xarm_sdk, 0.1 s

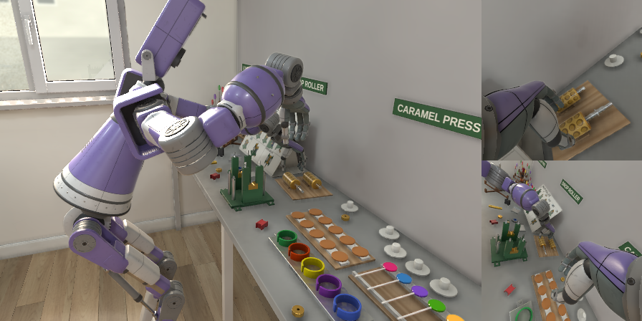R 418 -351 321, 0 0 -100, 76 65 0, 38, tips 15 20 124, 21 73 125, 4 73 126, -13 74 122. L 615 -33 85, 0 0 -100, -100 9 0, 60, tips 15 -9 124, 21 -84 126, 4 -84 125, -12 -85 121. Base. Camera -26 -1156 592, 33 88 -35, 94 -34 1
right.set_servo_cartesian([418.2, -351.2, 320.7, 179.8, 0.0, 130.3])
right.set_gripper_position(338)
right.move_thumb(15.4, 20.0, 124.4)
right.move_index(21.0, 73.0, 125.5)
right.move_middle(3.6, 73.4, 125.5)
right.move_ring(-13.1, 73.6, 122.1)
left.set_servo_cartesian([614.9, -32.8, 85.4, -179.9, 0.1, -95.1])
left.set_gripper_position(530)
left.move_thumb(15.1, -9.4, 124.3)
left.move_index(20.6, -84.2, 125.7)
left.move_middle(3.5, -84.2, 125.2)
left.move_ring(-12.3, -85.0, 121.4)
base.move(0.0, 0.0, 0.0)

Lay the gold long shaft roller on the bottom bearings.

right.set_servo_cartesian([418.4, -351.5, 320.5, 179.8, 0.0, 130.2])
right.move_thumb(15.4, 20.1, 124.4)
right.move_middle(3.7, 73.1, 125.5)
right.move_ring(-13.0, 73.3, 122.1)
left.set_servo_cartesian([614.5, -31.8, 71.2, -180.0, 0.1, -94.9])
left.set_gripper_position(531)
left.move_thumb(15.2, -9.5, 124.3)
left.move_index(20.5, -83.8, 125.7)
left.move_middle(3.5, -83.8, 125.2)
left.move_ring(-12.3, -84.7, 121.4)
